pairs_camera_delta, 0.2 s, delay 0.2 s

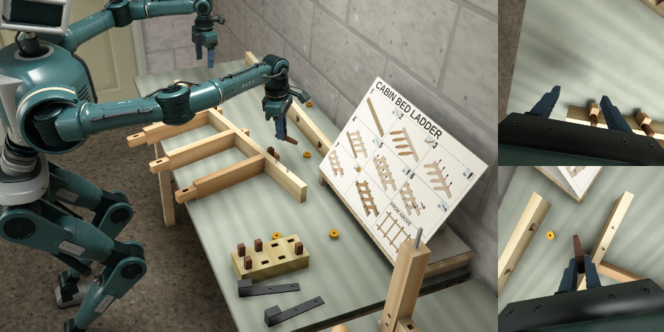R 96 -96 1509, 13 81 57, -34 58 -74, 14. L -164 -394 1929, -4 81 58, 55 50 -66, 75. Base. Camera 964, 0 -80 -60

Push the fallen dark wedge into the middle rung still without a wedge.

R: position x=-67 y=-36 z=+21 rotation rx=+12.8 ry=+0.7 rz=+29.7 grip=-14 | L: position x=+0 y=+0 z=+0 | base forward=+0 left=+0 turn_left=+0.0
